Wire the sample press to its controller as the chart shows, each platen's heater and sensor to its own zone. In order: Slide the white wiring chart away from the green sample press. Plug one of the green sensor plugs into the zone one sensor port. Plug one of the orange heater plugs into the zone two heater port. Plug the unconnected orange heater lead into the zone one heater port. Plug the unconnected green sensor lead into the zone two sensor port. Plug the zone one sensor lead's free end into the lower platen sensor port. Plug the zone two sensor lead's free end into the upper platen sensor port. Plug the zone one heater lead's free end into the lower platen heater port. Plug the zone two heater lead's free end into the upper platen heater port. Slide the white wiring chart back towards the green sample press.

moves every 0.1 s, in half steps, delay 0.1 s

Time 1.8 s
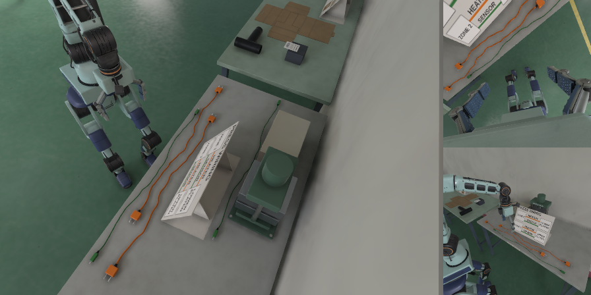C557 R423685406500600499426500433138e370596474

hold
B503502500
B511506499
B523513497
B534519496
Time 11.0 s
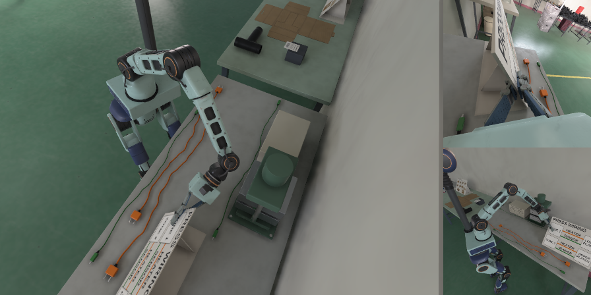C557 R474727315439550438422450537002e476637412

R497500497
hold
hold
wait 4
R500500500500500500524
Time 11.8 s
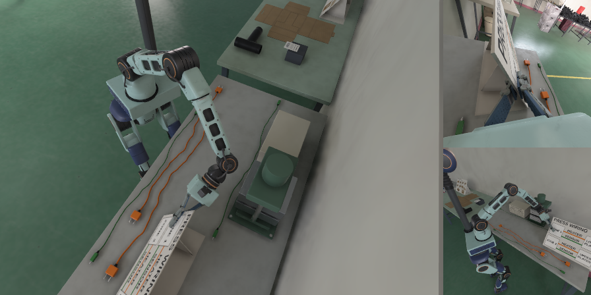C557 R473727314439550438422450537002e476637412

hold
hold
hold
hold
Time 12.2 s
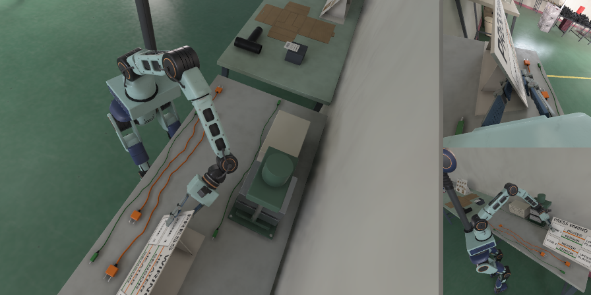C557 R473727314439550438422450537030e476637412

hold
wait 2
R504504514507502498500
R509506532512506495500
R520510554521514491500
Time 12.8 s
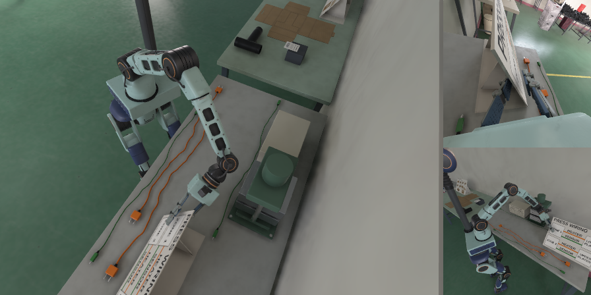C557 R474728317439553442422450536030e475636413

R529514573527516487500
R536516587527506487500
R541514593522492487500
R550514601515472489500
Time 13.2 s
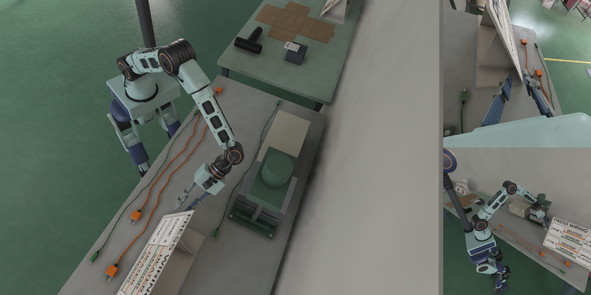C557 R482731335443568454418451530030e472630416

R556514607508454491500e478434565
R559512612504446490500e475436568
R560512610506446490500
R559514609508446491500
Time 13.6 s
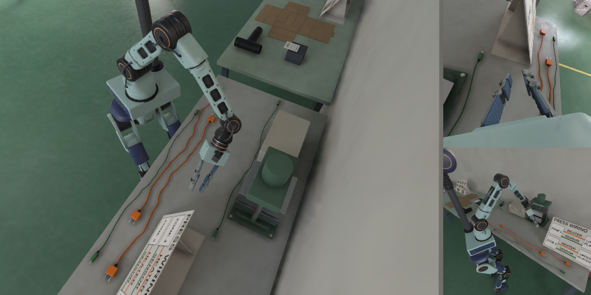C557 R495734358468574440410457495030e468616431

R559514609508446491500
R559512609509446492500
R561512610508444494500
R560514608510446495500
